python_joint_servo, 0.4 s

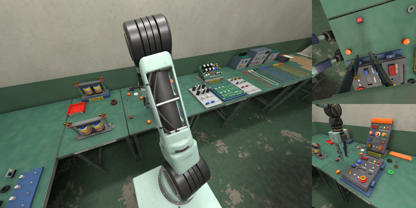R joints -9 32 -15 103 11 47 79, 516 -28 113, -1 0 -100, 100 -1 -1, 36. Torso joints 324. Base. Camera -5 105 682, 64 -26 -72, -37 -93 0
arm.servo_j([-0.150, 0.554, -0.267, 1.797, 0.190, 0.828, 1.371])
arm.gripper.move(0.036)
torso.move(0.324)
base.move(0.000, 0.000, 0.000)

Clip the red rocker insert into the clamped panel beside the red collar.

arm.servo_j([-0.305, 0.622, -0.245, 1.747, 0.195, 0.810, 1.532])
arm.gripper.move(0.042)
